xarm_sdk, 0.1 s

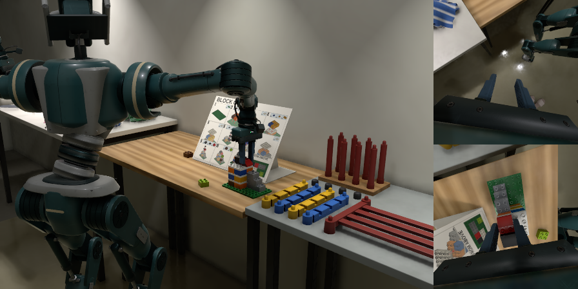R 250 -499 106, -1 0 -100, -84 54 1, 32. L 285 501 322, 9 -33 -94, -97 -24 -1, 40. Base. Camera -1185 -809 584, 92 27 -28, 28 -96 -1
right.set_servo_cartesian([249.5, -498.8, 106.2, 179.7, -0.2, -122.4])
right.set_gripper_position(247)
left.set_servo_cartesian([284.7, 501.1, 321.8, -179.7, -20.1, -76.0])
left.set_gripper_position(312)
base.move(0.0, 0.0, 0.0)

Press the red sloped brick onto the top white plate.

right.set_servo_cartesian([249.9, -498.8, 106.4, 179.7, -0.2, -122.4])
right.set_gripper_position(3)
left.set_servo_cartesian([284.7, 501.1, 321.8, -179.7, -20.1, -76.1])
base.move(-0.1, 0.0, 0.0)
